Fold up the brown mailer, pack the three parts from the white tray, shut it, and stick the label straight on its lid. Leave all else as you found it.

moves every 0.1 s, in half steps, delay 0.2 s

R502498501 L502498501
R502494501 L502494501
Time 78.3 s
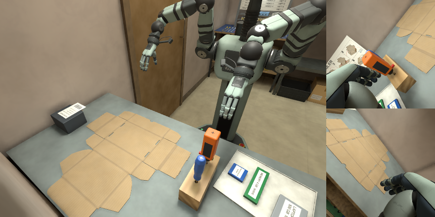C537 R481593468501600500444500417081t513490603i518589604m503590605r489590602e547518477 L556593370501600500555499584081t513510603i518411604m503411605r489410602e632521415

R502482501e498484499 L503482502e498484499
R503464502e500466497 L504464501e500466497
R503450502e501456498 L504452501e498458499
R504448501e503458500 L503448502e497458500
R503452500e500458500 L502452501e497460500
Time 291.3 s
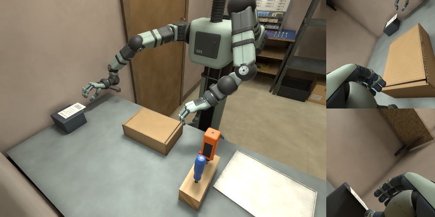C537 R394626440453556431468417454025t513521604i518559605m503559605r489559602e462567488 L524614377483598497597517515036t512484604i518437605m503437606r489436602e565516414

R527496460500492500500 L543500491500494500500 B504498482
R524496466500494500500 L539500493500494500500 B503498485
R522496471500496500500 L531498496500494500500 B503498487
R516498479502496501500 L522498497 B502499490
R509498487 L514500498500498500500 B501499493
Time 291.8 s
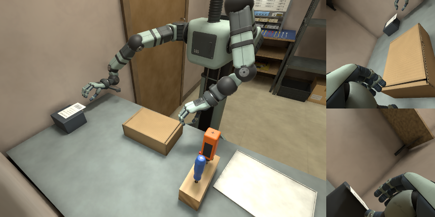C537 R394626440454556431468417454025t513521604i518559605m503559605r489559602e461566490 L524614377483598497597517515036t512484604i518437605m503437606r489436602e562514410

R506498495 L508500499
hold
R504498501 L504498501
hold
hold
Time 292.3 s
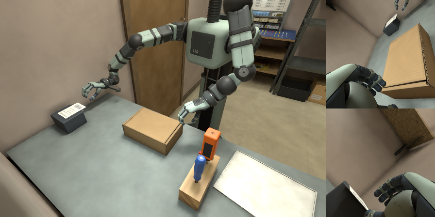C537 R394626441453556432468417453025t513521604i518559605m503559605r489559602e461566490 L523614378483599497597517515036t512484604i518437605m503437606r489436602e560514410

hold
R488508482500498500500t500501500i500498500m500498500r500498500
R475518463t500502500i500499500m500499500r500497500
R474516461t501512498i500494499m500496499
R478508469t500501500i500498500m500498500
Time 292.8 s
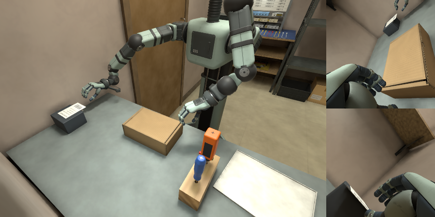C537 R393626439454556432469417453025t513521604i518558605m503558605r489559602e461567491 L524614377483598497597517515036t512484604i518437605m503437606r489436602e561514409

R484502474499500502500t500505499i500496499m500497499
R488498479t501512496i500492498m500495499
R494498488500500500500t500497501i500501501m500500501
R501498496m500502501
hold
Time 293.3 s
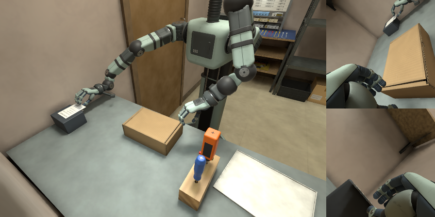C537 R387629430454556431469417454011t513529603i518552604m503554604r489556602e460576495 L524614377483599497597517515036t512484604i518437605m503437606r489436602e561514409

Ri500502500
hold
hold
R504496501
R504494501 L506498499
hold
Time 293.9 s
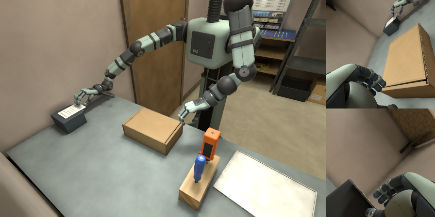C537 R386629429454556431469417453020t513523604i518555605m503556605r489556602e460576495 L524614377483599497597517515036t512484604i518437605m503437606r489436602e561514410

hold
L502500501
hold
Rt500504500i500497500m500496500r500497500 L499500502500502500500
Rt500505500i500495500m500495500r500496500 L496500499500508497500
Rt500505500m500495500r500496500 L492500497500510497500
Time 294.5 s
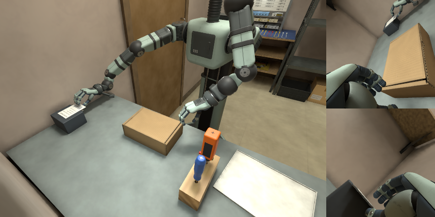C537 R386629429454556431469417453020t513523604i518555605m503556605r489556602e460576495 L524614377483599497597517515036t512484604i518437605m503437606r489436602e561514409

Rt500505500i500495500m500495500r500496500 L490500497500512497500
Rt500504500i500495500m500495500r500496500 L490500497500512497500
Rt500504500i500495500m500494500r500495500 L491500499500512497500
R505496503t500504500i500495500m500494500r500495500 L491500499501512498500
R506494505t499504500i500494500m500495500r500495500 L491500496501512498500
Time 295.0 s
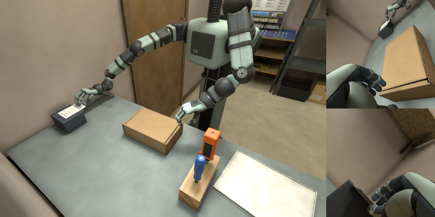C537 R386629429454556431469417453006t513530605i518549605m503548606r489550602e460576495 L521614376485599499599515506036t512484604i518437605m503437606r489436602e560515409

R507492507i500496500m500498499r500495500 L491500496500510497500
R509490511t501508497i500496498m501497498r500493500 L491500499500510497500
R511486515t502516493i499492496m501495497 L490500500500512497500
R514478518t503521490i499489494m501494497 L491500499500512497500
R519470518t502517492m500494497r501498498 L492500497500512497500
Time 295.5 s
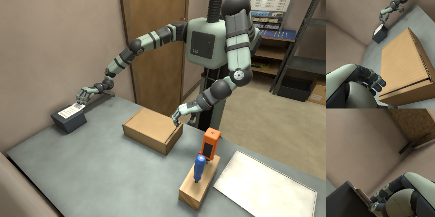C537 R387628430454556431469417453000t513533605i518544606m503544606r489543602e460573494 L518615375488599500599512495036t512484604i518437605m503437606r489436602e559518407

R525462520501500498500t502515493i499490495r501500499 L492500497500512497500
R529450521505500496500t503513494i499491496 L492500497500510497500
R532436521510500493500 L490500497500510497500
R536422516513500492500 L490500497500512497500
R537414507514498490500i497491496 L491500499500512497500
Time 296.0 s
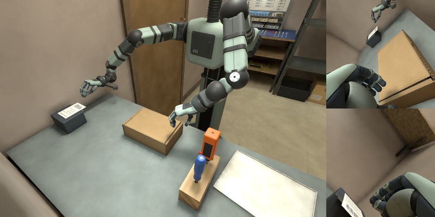C537 R393618436455559433467419451000t512541602i519542604m503542604r490539601e461560490 L515615374491600501598509483036t512484604i518437605m503437606r489436602e558520406

R551422490511496491500t503509496i497493497m501496498 L491500499501512498500
R578440470507494493500t502501500i498497499m501498500r499502501 L491500499501512498500
R599464451505494496500t501496501i501500500m501500500 L492500497500510497500
R611484442506494499500m500499500 L492500497500510497500
R615496440504494501500r500501500e560456474 L490500497500512497500
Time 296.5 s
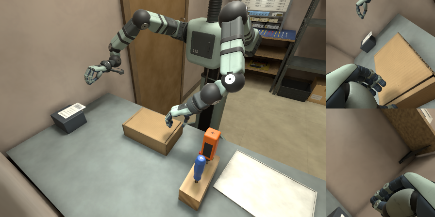C537 R409599433461568438463427442000t511540602i518543605m503542605r490540602e472536482 L512615374494600503596506472036t512484604i518437605m503437606r489436602e557523404

R615500440504492498500t500498500e540452499 L490500497500512497500
R612500440503492495500e529452511 L490500500500512497500
R612498440503492495500e531460508 L490500500500510497500
R610500439501496496500e523466509 L490500497500510497500
R611500434501500496500 L491500499500512497500
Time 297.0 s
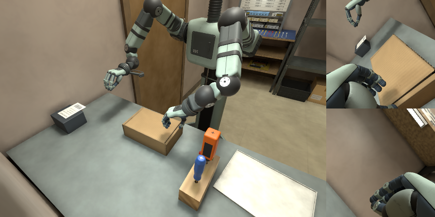C537 R440599416466572439466430437000t512537602i519543605m503541605r490541602e487522477 L509616373497600503592504462036t512484604i518437605m503437606r489436602e556527402

R609498430502502497500 L491500499500512497500
R607494429504504498500 L488500499500512497500
R603494431503506500500 L487500501500510497500
R602494433503510500500 L490500500500510497500
R586494446502510501500 L493500500501508498500
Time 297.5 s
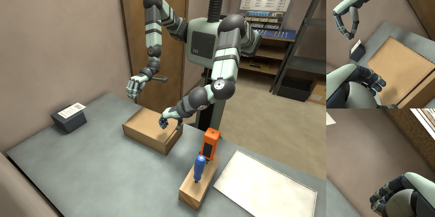C537 R470598398468574440464432436000t512537602i519543605m503541605r490541602e487518480 L506616371501600503588501452036t512484604i518437605m503437606r489436602e556532399

R546494474502506501500 L497500500500504500500
R515496496i499499500
L500496507
hold
hold
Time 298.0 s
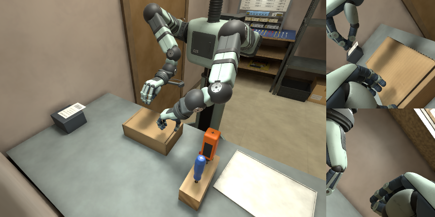C537 R484597388465575443461433437000t512537602i519543605m503541605r490541602e487529473 L505617371502600503586500448036t512484604i518437605m503437606r489436602e556535398

hold
R500502503
hold
R499500504
R499498504
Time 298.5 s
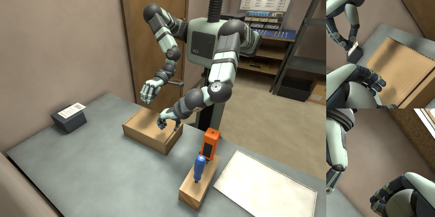C537 R484598388465574443461433437000t512537602i518543605m503541605r490541602e487529473 L505616371502600503586500448036t512484604i518437605m503437606r489436602e556535398

hold
R498498506
R469500529499500502500t500497501i500502500m500503500r500503501
R430504560495500504500t500489502i500509501m500506500r500507500
R410506578495502504500t500484502i501513501m500515501r500516501
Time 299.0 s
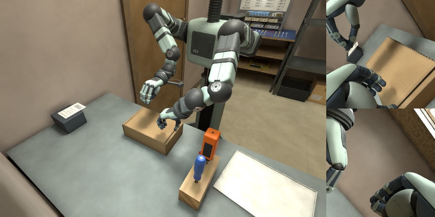C537 R483598389465574443461433437000t512537602i518543605m503541605r490542602e487529473 L505616371502600503586500448036t512484604i518437605m503437606r489436602e556535398

R407508581495502504500t500485501i500513500m500511500r500512500e509456526
R410508581495500504500m500511500
R411506576493500503500r500505500
R409506575493500503500t501499500r500503500
R405508574495500504500i499500500m500501500e541544443
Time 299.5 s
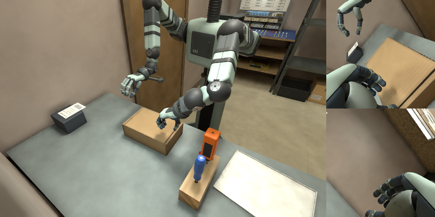C537 R458601409462570440463429440024t512520604i518558606m503557605r490556602e486519480 L504616371502600503585500448036t512484604i518437605m503437606r489436602e556535398

R399512568495502504500e495572455
R394520562495502504500e457588474
R393526556495500504500e424588502
R391530552495500504500e406580528
R391534550495502504500
